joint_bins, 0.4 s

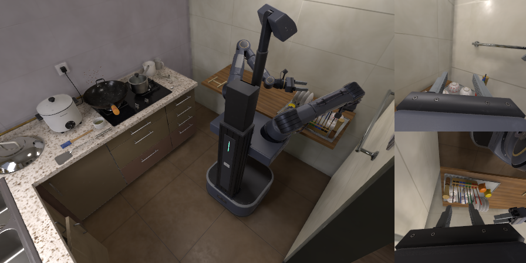R joints 2 -51 -20 119 -15 76 -41, 189 -371 1048, 53 13 -84, -24 97 0, 40. L joints 13 56 61 135 -6 -49 122, 366 -144 1004, 48 -88 0, -88 -48 0, 60. Torso joints 421. Base. Camera -914 -439 1782, 49 50 -72, 69 -73 -3

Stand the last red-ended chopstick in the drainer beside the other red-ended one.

done
